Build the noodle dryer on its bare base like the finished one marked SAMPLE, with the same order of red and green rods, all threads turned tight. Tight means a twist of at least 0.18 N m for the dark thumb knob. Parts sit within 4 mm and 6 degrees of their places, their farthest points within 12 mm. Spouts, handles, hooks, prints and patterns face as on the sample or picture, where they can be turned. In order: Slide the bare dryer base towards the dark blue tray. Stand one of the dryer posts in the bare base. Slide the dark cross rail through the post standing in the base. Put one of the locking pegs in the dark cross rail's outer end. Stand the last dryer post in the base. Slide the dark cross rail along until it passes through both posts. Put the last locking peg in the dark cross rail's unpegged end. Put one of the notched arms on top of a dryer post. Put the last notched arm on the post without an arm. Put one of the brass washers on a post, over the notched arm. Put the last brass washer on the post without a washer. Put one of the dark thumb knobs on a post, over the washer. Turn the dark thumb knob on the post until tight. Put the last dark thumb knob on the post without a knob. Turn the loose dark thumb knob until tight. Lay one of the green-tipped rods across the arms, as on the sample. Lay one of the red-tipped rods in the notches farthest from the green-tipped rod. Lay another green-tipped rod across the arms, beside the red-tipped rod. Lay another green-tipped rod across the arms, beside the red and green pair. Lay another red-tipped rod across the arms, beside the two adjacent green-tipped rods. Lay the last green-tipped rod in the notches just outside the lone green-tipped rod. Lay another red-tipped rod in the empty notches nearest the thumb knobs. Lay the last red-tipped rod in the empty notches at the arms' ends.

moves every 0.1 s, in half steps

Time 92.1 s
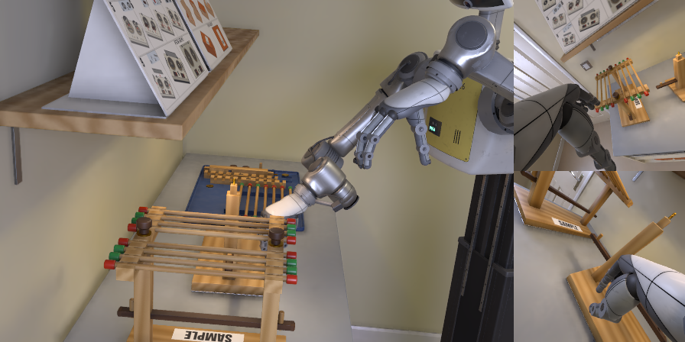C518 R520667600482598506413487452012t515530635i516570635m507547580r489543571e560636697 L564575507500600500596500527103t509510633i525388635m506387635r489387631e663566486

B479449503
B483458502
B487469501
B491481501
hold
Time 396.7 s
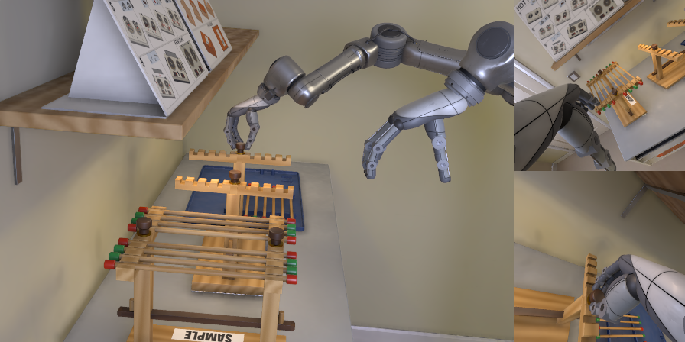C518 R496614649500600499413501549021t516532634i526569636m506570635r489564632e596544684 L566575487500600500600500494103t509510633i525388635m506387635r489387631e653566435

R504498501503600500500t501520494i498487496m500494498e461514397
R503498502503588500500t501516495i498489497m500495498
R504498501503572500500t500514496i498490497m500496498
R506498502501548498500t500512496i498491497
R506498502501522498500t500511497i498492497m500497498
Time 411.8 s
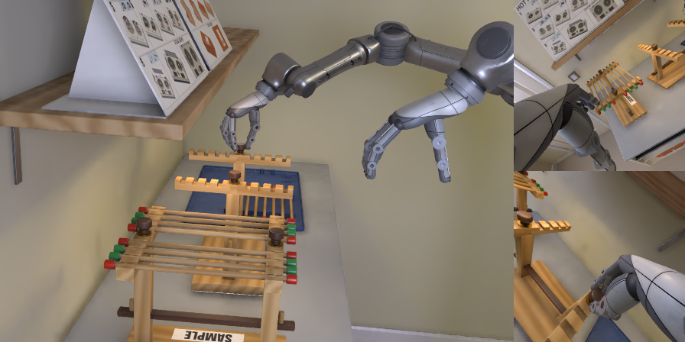C518 R496614649500600499403500476020t516533635i528568638m507569639r489575632e600543692 L566575487500600500600500494103t509510633i525388635m506387635r489387631e653566435

Rt502509498
Rt499494500i496509500m500508499
Rt498488499
Rt498485496i496509499m500509498
Rt499493498i498507499m500502497
Rt501504500i500499499m500497498
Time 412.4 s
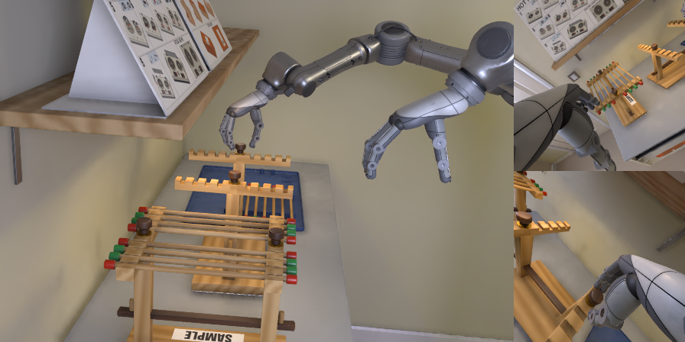C518 R496613649500600500403500477043t513519633i523579637m507577636r489575632e600543692 L566575486500600500600500494103t509510633i525388635m506387635r489387631e653566435

Rt501509501i501494498m500496499
Rm500496500
Rt501504500m500498500
hold
hold
Rt500499500i500501500m500502500r500499500
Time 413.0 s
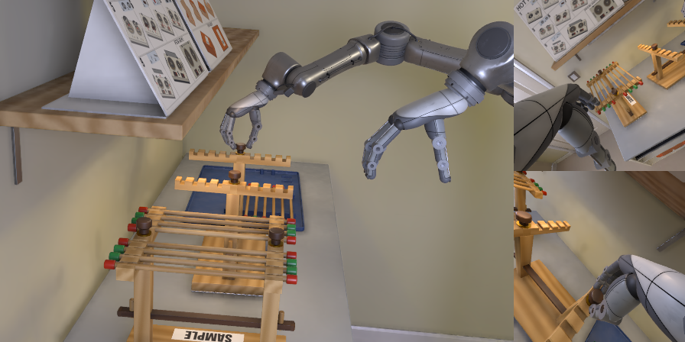C518 R496613649500600500403500477028t515528634i524573635m506572635r489575632e600543692 L566575486500600500600500494103t509510633i525388635m506387635r489387631e653566435

Rt499495500i500505500m500505500r500503500
Rt499493500i500506500m500507500r500505500
Rt499495500i500505500
hold
hold
hold
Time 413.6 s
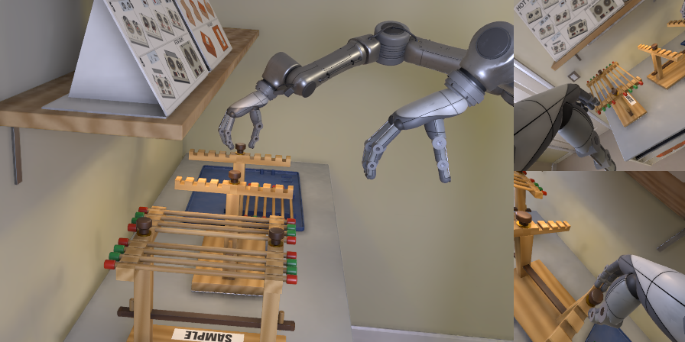C518 R496613649500600500403500477041t514522634i525579635m507580635r488580632e600543692 L566575486500600500600500494103t509510633i525388635m506387635r489387631e653566435

R504488501
R504474501e497486490
R505472504
R505482504
hold
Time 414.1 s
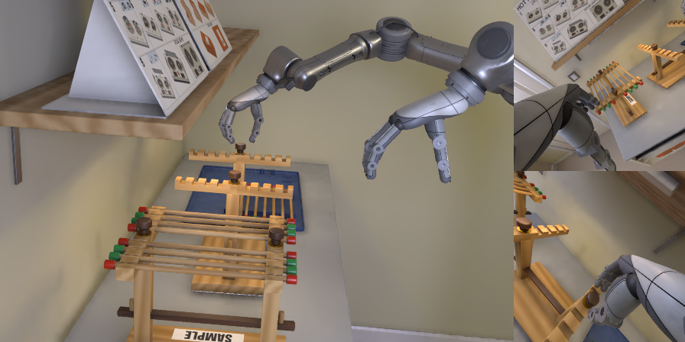C518 R496609649500600500403500477042t514522634i525579635m507580635r488580632e601540692 L566575486500600500600500494103t509510633i525388635m506387635r489387631e653566435

hold
hold
Rt500499501i500502501m500499499
Rt498491501i498511502m499487492r500494497
Rt496480501i495522501m499473475r499475483
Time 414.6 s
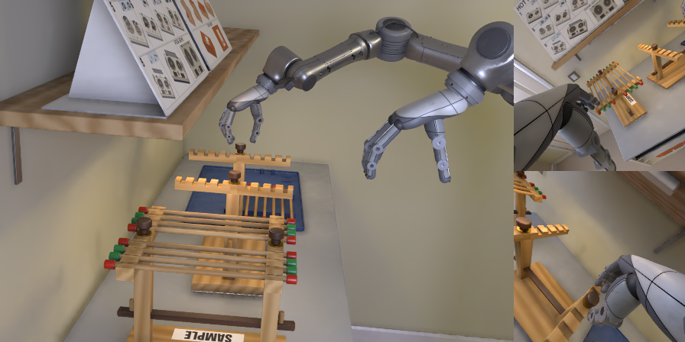C518 R496609649500600500403500477046t513516635i523587637m506570630r488575629e601540692 L566575486500600500600500494103t509510633i525388635m506387635r489387631e653566435

Rt496473499i495526499m500471456r500465461
Rt497477498i494520497m500482460r501474452
Ri498510498m501495477r502489464
Ri497503499m501499490r501498483
Rm501500495r501499493
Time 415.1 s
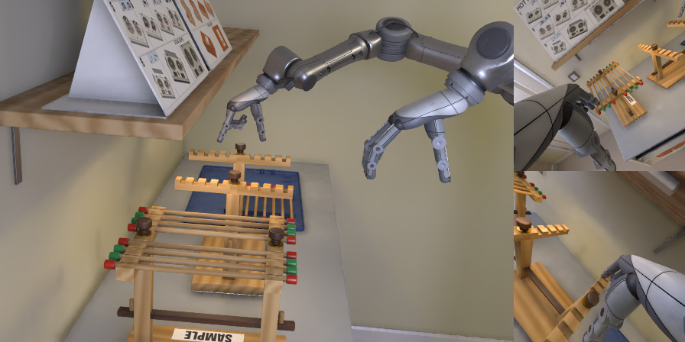C518 R496609649500600500403500477073t509490633i517612634m507546583r489542576e601540692 L566575486500600500600500494103t509510633i525388635m506387635r489387631e653566435

Rt500502501i499500500r500501495
R508504513t501506501i500497501m500501498
R512512531498502499500t501509501i500494501
R519522556494504498500t502510500i500491500
R525530578491504498500t501507500i500491500
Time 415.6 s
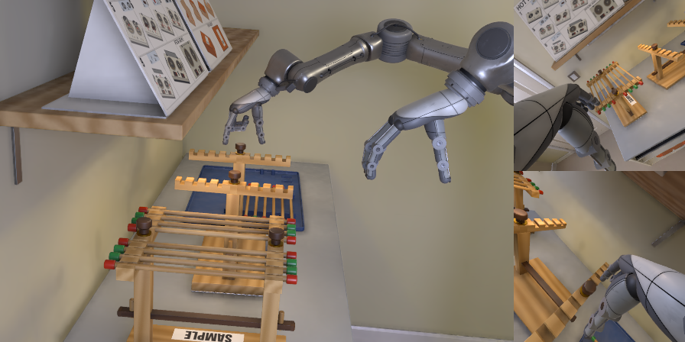C518 R498613657501600497402500478058t510501636i516602636m507547580r489544572e603541696 L566575486500600500600500494103t509510633i525388635m506387635r489387631e653566435

R531536592491504498500i500491500e528524550
R537538599493504500500t501502499i500490500e532520551
R542540602494506501500t501506500i500489500e540520554
R544540602495506504500t502509500i500489500e546520556
R547546594496506505500t502510500i500490500
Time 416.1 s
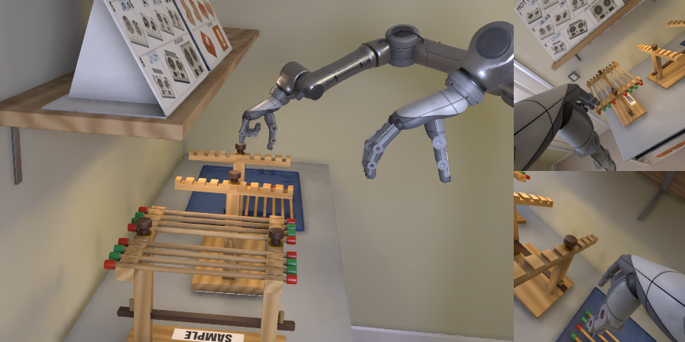C518 R508623682499600492402498483041t512509634i516586636m507547580r489544572e614546711 L566575487500600500600500494103t509510633i525388635m506387635r489387631e653566435

R549556588498506503500t502510500i500490500
R550566584499504504500t502510500i500490500
R550570577499504504500t502509500i500489500
R551574572t501508500i500489500
R549578568499504502500t502508500i500494500e526532522
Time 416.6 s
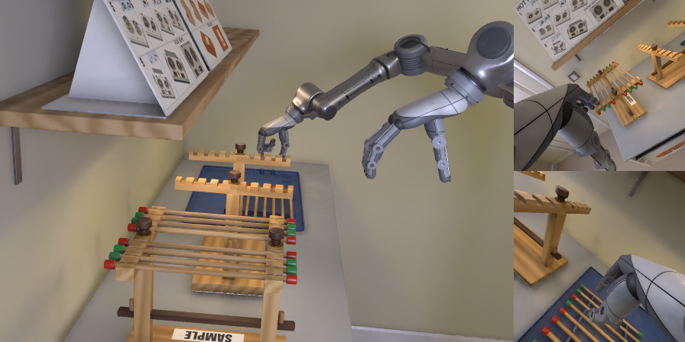C518 R520642703496600491401495486019t514523634i517570636m507547580r489544572e626554723 L566575487500600500600500494103t509510633i525388635m506387635r489387631e653566435

R550580564500506503500t501509500i500494500
R553580563502508504500t502510500
R555582560504510505500t500504499i501492498r500500499
R555582560505512506500t501517495i503481493m500500497r500500497
R553580556507514508500t500501500i500501500m500499500r499500500
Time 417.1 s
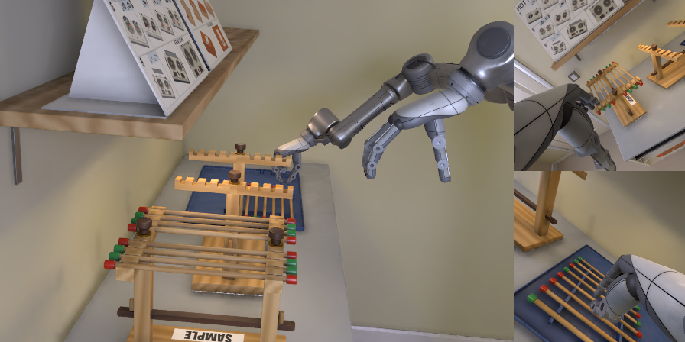C518 R532661718492600494401492494001t516536633i518558633m507547579r489544570e637569730 L566575487500600500600500494103t509510633i525388635m506387635r489387631e653566435

R551574549508514509500t500499501m500500501r500500501
R544564542507514508500t499501500i499502501m500500501r500500501
R534548532505512506500t501515495i503485494m500500497r500500497
R521528518504508505500t500498501i500502501m500500501r500500501
R511512505t499494503i498510503m500500501r500500501
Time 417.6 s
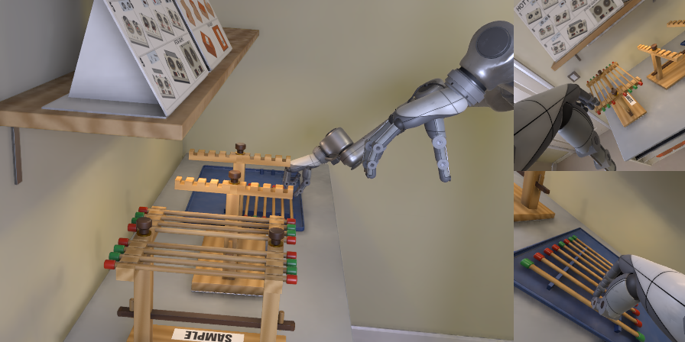C518 R542677728487599501401487504000t517540633i518559634m507547579r489543570e651588733 L566575487500600500600500494103t509510633i525388635m506387635r489387631e653566435

Rt499494502
hold
Ri500501500
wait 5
R500498497
hold
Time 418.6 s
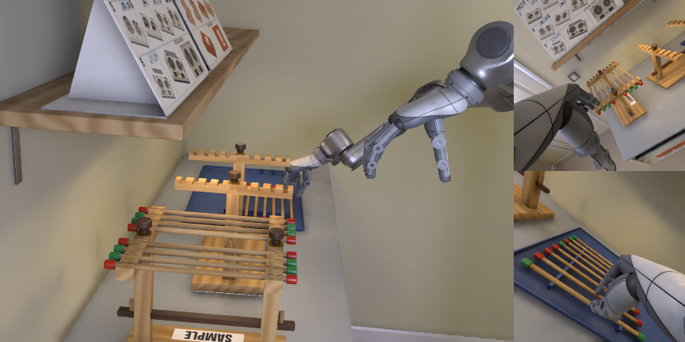C518 R541677728486599501401486504004t516536634i517565635m507547580r489544571e651589733 L566575487500600500600500494103t509510633i525388635m506387635r489387631e653566435

R502498497
hold
hold
R501514498502500501500
R500530500
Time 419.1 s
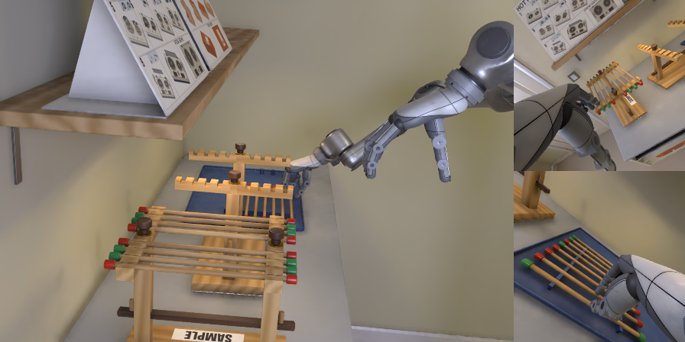C518 R541677728486599501401486504004t516536634i517565635m507547580r489544571e651591733 L566575487500600500600500494103t509510633i525388635m506387635r489387631e653566435

R501536498
R500528500
R503516500
hold
hold
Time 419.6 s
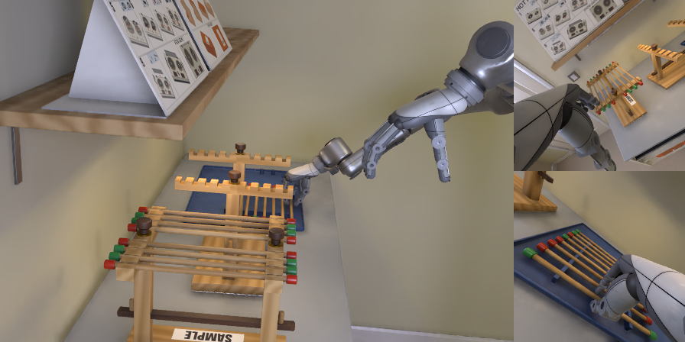C518 R541684728486599501401486504004t516536634i517565635m507547580r489544571e651596731 L566575487500600500600500494103t509510633i525388635m506387635r489387631e653566435

hold
Ri500498500
Rt500504500i500495500
hold
Ri501495500
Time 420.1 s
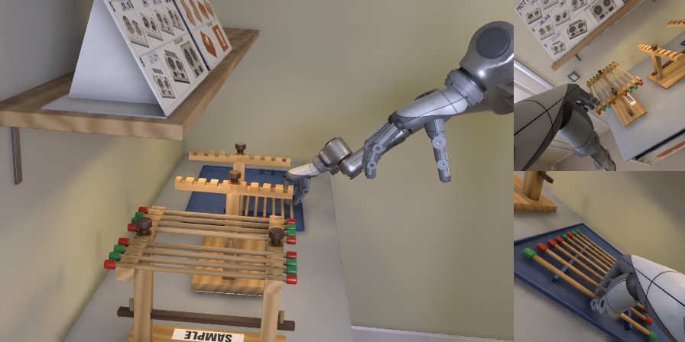C518 R541684728486599501401486504000t517538634i517562636m507547580r489544571e651596731 L566575487500600500600500494103t509510633i525388635m506387635r489387631e653566435

Rt499500500i501498499
Rt500504499i501494498m500500498r500500499
Rt500505498m500500496r500500497
Ri501493498
Rt500505499m500500497r500500497
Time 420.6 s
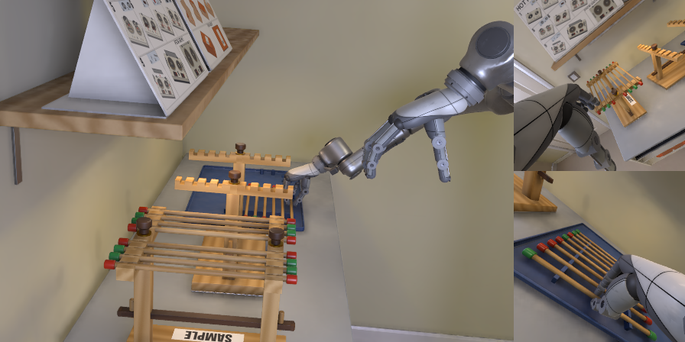C518 R541684728486599501401486504000t517539634i518561636m507547576r489544568e651596731 L566575487500600500600500494103t509510633i525388635m506387635r489387631e653566435

Rm500500497r500500497
Rt500505499m500500497r500500497
R503496500m500500497r500501497
R503480500
R502458494
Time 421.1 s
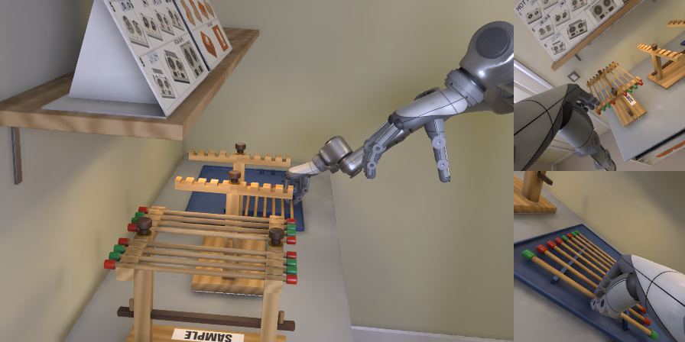C518 R541681728486599501401486504000t517539634i518561636m507547572r489545564e651595731 L566575487500600500600500494103t509510633i525388635m506387635r489387631e653566435

R503438480
R504426464
R504422444503500500500
R502422427e491454508
R502424420502500497500
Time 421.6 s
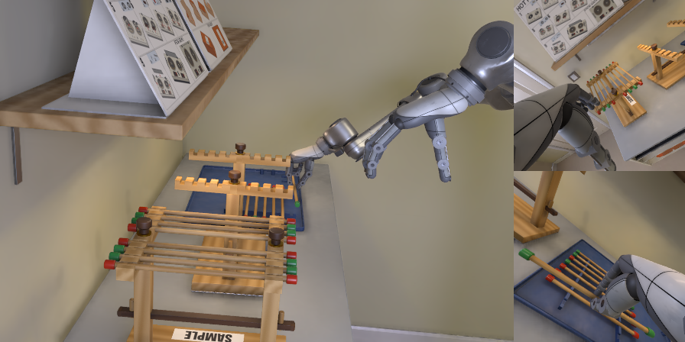C518 R541663715486599503401486504000t517539634i518560636m507547572r489545564e653584735 L566575487500600500600500494103t509510633i525388635m506387635r489387631e653566435

R502424420
R502422420499500494500
R504422421
R504424421498498493500
R502426420494496491500
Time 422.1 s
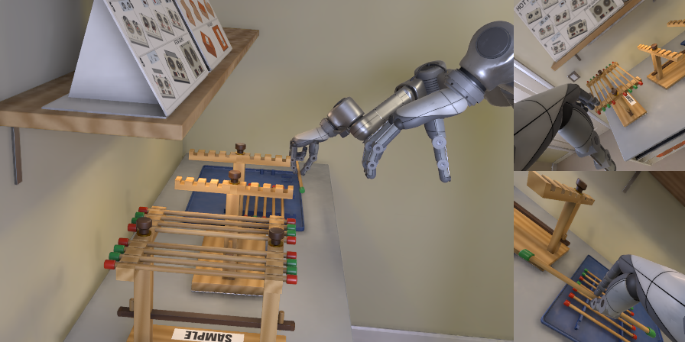C518 R542643694490600502401490504000t517539634i518560636m507547572r489545564e648574735 L566575487500600500600500494103t509510633i525388635m506387635r489387631e653566435

R502426420493496490500
R502428420491496489500
R500428418490496490500e459466482
R497428416490498490500e452466477
R493432415493498492500
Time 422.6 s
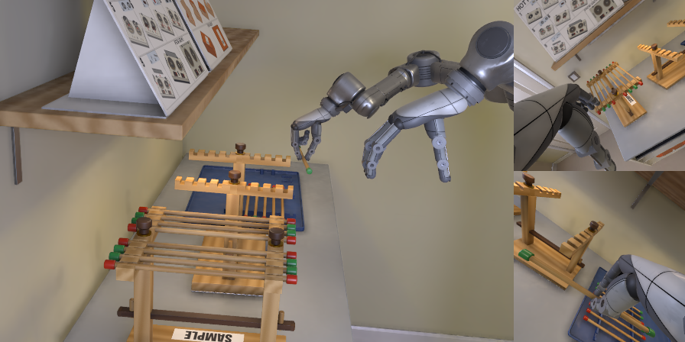C518 R542625672499600494400499502000t517539634i518560636m507547572r489545564e639565731 L566575487500600500600500494103t509510633i525388635m506387635r489387631e653566435

R488438412
R482442410500500503500
R476448408502500507500
R469458408506502509500
R459468408507502510500e422506433
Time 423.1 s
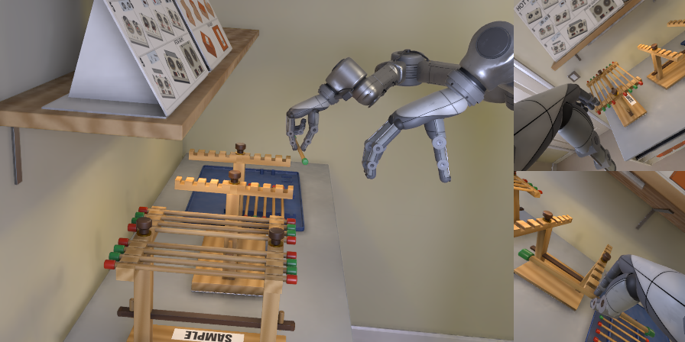C518 R534612647495600497400495502000t517539634i518560636m507547572r489545564e622564720 L566575487500600500600500494103t509510633i525388635m506387635r489387631e653566435

R450478409507502508500e416502421
R443486411505502504500e419504414
R437498414502502497500e426508408
R432502420501504496500e429508401
R436510431502504494500e441508405
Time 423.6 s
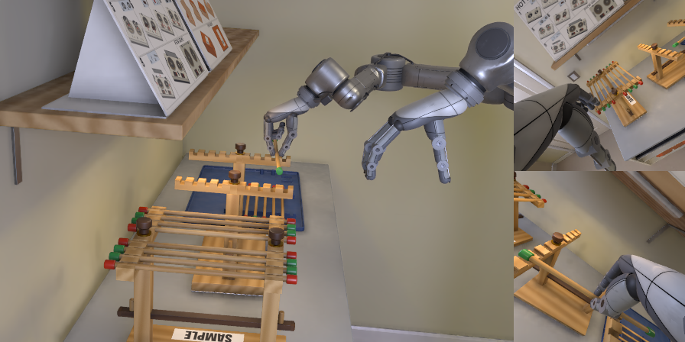C518 R518610625497600500400497504000t517539634i518560636m507547572r489545564e602565698 L566575486500600500600500494103t509510633i525388635m506387635r489387631e653566435

R445510440499502494500e452506413
R464520461t502506498i501495498m500500499e469512440
R478522479500500500500
R494518495500500500500
hold
